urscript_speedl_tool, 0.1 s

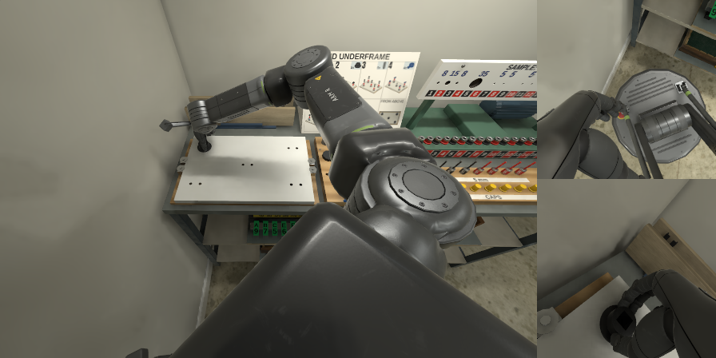R -240 548 552, -7 100 -2, -34 -1 94, 30, tips 15 24 124, 24 68 125, 6 68 125, -10 43 56, -22 42 51. L -177 628 -105, 68 71 -17, 56 -66 -51, 96, tips 15 12 123, 21 -106 124, 4 -106 125, -13 -107 122, -28 -104 102. Base. Head -46 54. Camera 1417, 1 82 58, 100 -1 0

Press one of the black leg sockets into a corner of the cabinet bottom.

speedl(in_tool([0.000, 0.005, 0.002, 0.00, 0.00, 0.00]), a=5) # right
rq_move(216) # right
set_thumb([0.000, 0.000, 0.000]) # right
set_index([0.000, 0.000, 0.000]) # right
set_middle([0.000, 0.000, 0.000]) # right
set_ring([0.000, 0.000, 0.000]) # right
set_little([0.000, 0.000, 0.000]) # right
speedl(in_tool([0.000, 0.000, 0.000, 0.00, 0.00, 0.00]), a=5) # left
rq_move(0) # left
set_thumb([0.000, 0.000, 0.000]) # left
set_index([0.000, 0.000, 0.000]) # left
set_middle([0.000, 0.000, 0.000]) # left
set_ring([0.000, 0.000, 0.000]) # left
set_little([0.000, 0.000, 0.000]) # left
set_base([0.000, 0.000, 0.00])
set_head([0.00, 0.00])
